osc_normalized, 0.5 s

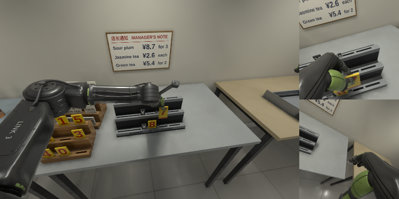R 412 -339 474, 0 0 -100, 100 0 0, 96, tips 15 -12 123, 21 106 124, 4 106 125, -13 107 122, -28 104 102. L 592 13 186, 16 -40 -90, -93 -38 0, 0, tips 15 -40 125, 16 -56 126, 6 -45 64, -10 -42 58, -22 -42 52. Base. Head 9 37. Camera 110 10 605, 79 12 -61, 15 -99 0

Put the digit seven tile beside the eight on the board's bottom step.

[-0.002, 0.005, 0.002, 0.000, 0.000, 0.000, -1.00, 0.000, 0.000, 0.000, 0.000, 0.000, 0.000, 0.000, 0.000, 0.000, 0.000, 0.000, 0.000, 0.000, 0.000, 0.000, 0.040, -0.058, -0.305, -0.011, 0.008, 0.000, 0.99, 0.000, 0.000, 0.000, 0.000, 0.000, 0.000, 0.000, 0.000, 0.000, 0.000, 0.000, 0.000, 0.000, 0.000, 0.000, 0.000, 0.000, 0.000, 0.000, 0.000]
